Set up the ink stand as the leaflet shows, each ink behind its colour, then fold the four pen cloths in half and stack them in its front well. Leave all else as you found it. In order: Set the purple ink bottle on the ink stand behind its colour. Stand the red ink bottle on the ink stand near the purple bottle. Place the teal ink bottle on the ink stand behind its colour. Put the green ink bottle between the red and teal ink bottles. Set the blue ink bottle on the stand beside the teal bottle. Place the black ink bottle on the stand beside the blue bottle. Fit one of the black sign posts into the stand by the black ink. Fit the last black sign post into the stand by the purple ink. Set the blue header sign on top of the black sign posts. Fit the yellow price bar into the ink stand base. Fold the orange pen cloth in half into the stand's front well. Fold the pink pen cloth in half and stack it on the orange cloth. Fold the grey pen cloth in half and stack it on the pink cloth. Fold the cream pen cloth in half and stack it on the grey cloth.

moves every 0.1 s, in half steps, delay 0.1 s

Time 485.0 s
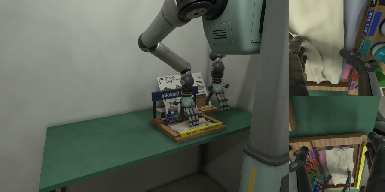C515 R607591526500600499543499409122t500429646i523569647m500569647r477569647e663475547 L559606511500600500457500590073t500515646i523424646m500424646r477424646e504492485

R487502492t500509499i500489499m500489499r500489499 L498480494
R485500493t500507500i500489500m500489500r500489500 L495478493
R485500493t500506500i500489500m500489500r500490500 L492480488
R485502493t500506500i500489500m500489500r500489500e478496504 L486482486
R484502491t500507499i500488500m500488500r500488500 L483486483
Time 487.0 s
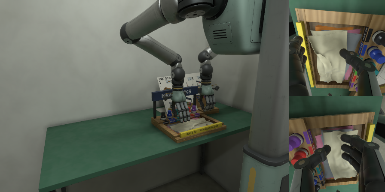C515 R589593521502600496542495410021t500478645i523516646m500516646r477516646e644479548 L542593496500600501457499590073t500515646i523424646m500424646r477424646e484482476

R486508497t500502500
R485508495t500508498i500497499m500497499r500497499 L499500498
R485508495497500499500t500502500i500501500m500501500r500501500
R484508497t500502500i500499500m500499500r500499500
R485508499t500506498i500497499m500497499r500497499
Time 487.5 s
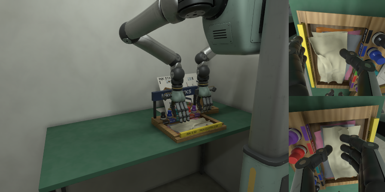C515 R585595520503600494542494410016t500482644i523515646m500515646r477515646e640481548 L542593496500600501457499590073t500515646i523424646m500424646r477424646e483482475

R487508498500500500500t500500501i500501500m500501500r500501500
R486510497
R486512497497500499500
R489512498
R489512498
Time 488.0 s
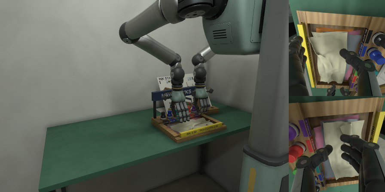C515 R581597520504600493542492410017t500482645i523516646m500516646r477516646e635483547 L542593496500600501457499590073t500515646i523424646m500424646r477424646e483482475

R490514497
R493516498500500500500
R494516500
R494516500497500499500
R496516499
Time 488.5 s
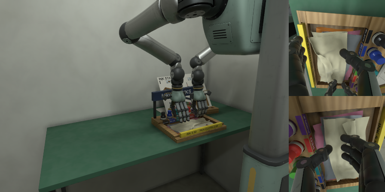C515 R579601520504600492542491410017t500482645i523516646m500516646r477516646e632486545 L542593496500600501457499590073t500515646i523424646m500424646r477424646e483482475

R496516499
R498514501
R498512501
R497510499
hold
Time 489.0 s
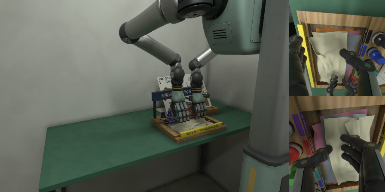C515 R578604521504600491542490410017t500482645i523516646m500516646r477516646e631488544 L542593496500600501457499590073t500515646i523424646m500424646r477424646e483482475

R499504498
hold
hold
hold
R501506497
R501516497
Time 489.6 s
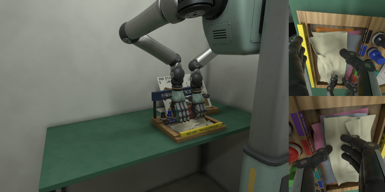C515 R577605521504600491542491410017t500482645i523516646m500516646r477516646e630489544 L542593496500600501457499590073t500515646i523424646m500424646r477424646e483482475

R501524497
R501524497
R503522497
R503518497
R501512497
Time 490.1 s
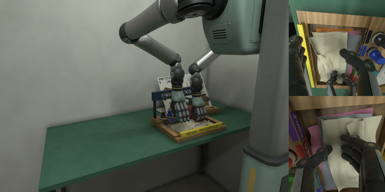C515 R578611520504600491542490410017t500482645i523516646m500516646r477516646e629492543 L542593496500600501457499590073t500515646i523424646m500424646r477424646e483482475

R501508497
hold
hold
hold
R503504497
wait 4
Ri500506500m500506500r500506500
Ri500509502m500509502r500509502
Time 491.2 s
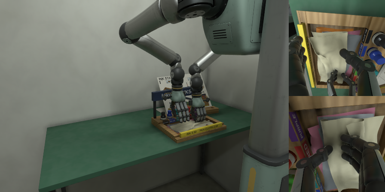C515 R577611520504600492542491410016t500482645i523516646m500516646r477517646e629493542 L542593496500600501457499590073t500515646i523424646m500424646r477424646e483482475

Ri500509502m500509502r500509502
Ri500509502m500509502r500509502
Ri500508501m500508501r500508501
Ri500507500m500507500r500507500
Ri500507500m500507500r500507500
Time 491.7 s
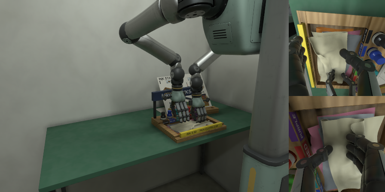C515 R577611520504600492542491410029t500482645i523529648m500529648r477529648e629493542 L542593496500600501457499590073t500515646i523424646m500424646r477424646e483482475

Ri500507500m500507500r500507500
Ri500507500m500507500r500507500
Ri500507500m500507500r500507500
Ri500507500m500507500r500507500
Ri500507499m500506499r500507499
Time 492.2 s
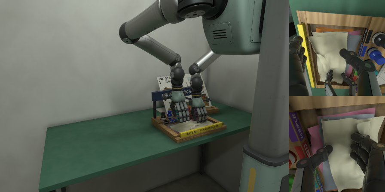C515 R577611520504600492542491410038t500482645i523538648m500538648r477538648e629493542 L542593496500600501457499590073t500515646i523424646m500424646r477424646e483482475

Ri500506499m500506499r500506499
Ri500506499m500506499r500506499
Ri500507499m500507499r500507499
Ri500506499
hold
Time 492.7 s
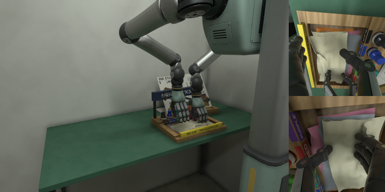C515 R577611520504600492542491410046t500482645i523546647m500546647r477546647e629493542 L542593496500600501457499590073t500515646i523424646m500424646r477424646e483482475

hold
hold
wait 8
R503506497500500500500
R503506497503500501500
hold
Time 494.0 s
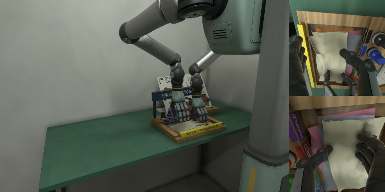C515 R577611520504600492542492410048t500483645i523549646m500548647r477549647e629493542 L542593496500600501457499590073t500515646i523424646m500424646r477424646e483482475

R503506497503498501500
hold
R503504497500500500500
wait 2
Ri500507500m500508500r500508500
hold
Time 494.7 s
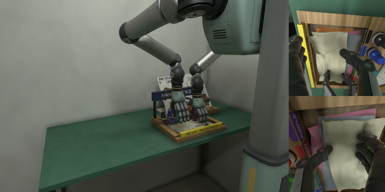C515 R578611520503600494543494410048t500482645i523549646m500548647r477549647e630493543 L542593496500600501457499590073t500515646i523424646m500424646r477424646e483482475

Ri500509499m500509499r500509499
Ri500507499m500508499r500508499
Ri500506499m500507499r500507499
hold
Ri500504500m500504500r500504500
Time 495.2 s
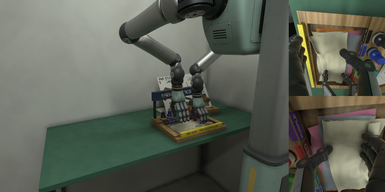C515 R578611520503600494543494410059t500482645i523559646m500559646r477560646e630493543 L542593496500600501457499590073t500515646i523424646m500424646r477424646e483482475

Rm500504500r500503500
Ri500503500m500504500r500503500
Ri500503500m500504500r500503500
Rm500504500r500503500
Ri500503500m500504500r500503500
Ri500503500m500504500r500503500
